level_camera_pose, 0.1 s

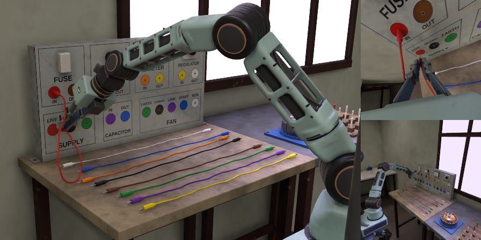R -317 375 1251, -64 66 40, 72 33 61, 11. Base. Camera 504, 1 28 96, 100 -2 0
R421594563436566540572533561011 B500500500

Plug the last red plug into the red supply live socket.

R418597565436566540572533561000
